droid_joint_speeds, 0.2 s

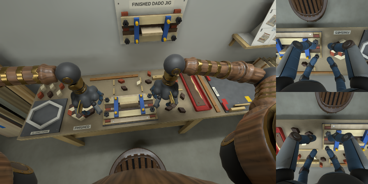R joints 60 76 -95 144 78 -98 39, 425 -192 187, 0 0 -100, 71 70 0, 60, tips 0 -40 178, 39 1 178, 0 39 178, -40 0 179. L joints 60 93 -102 143 82 -80 38, 428 208 187, -1 -1 -100, -69 72 0, 59, tips 0 39 178, 39 0 179, 0 -39 178, -39 0 179. Torso joints 443. Base. Camera 107 -9 785, 55 -7 -83, -13 -99 0

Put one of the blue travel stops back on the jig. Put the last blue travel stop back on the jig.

[0.00, 0.00, 0.00, 0.00, 0.00, 0.00, 0.00, 0.69, 0.000, 0.000, 0.000, 0.000, 0.000, 0.000, 0.000, 0.000, 0.000, 0.000, 0.000, 0.000, 0.00, 0.00, 0.00, 0.00, 0.00, 0.00, 0.00, 0.70, 0.000, 0.000, 0.000, 0.000, 0.000, 0.000, 0.000, 0.000, 0.000, 0.000, 0.000, 0.000, 0.000, 0.000, 0.000, 0.00]
